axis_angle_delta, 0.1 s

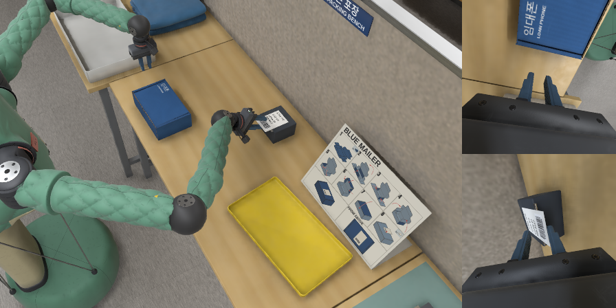R 980 -235 92, 86 0 -50, -50 -1 -86, 34. L 680 248 144, -1 0 -100, -100 -3 1, 22. Base. Camera 285 -1200 1421, 30 53 -79, 87 -49 1

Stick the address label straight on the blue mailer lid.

right position: -0.1 0.0 0.0; gripper: 2.7
left position: 0.0 0.0 0.0
base: 0.0 0.0 0.0
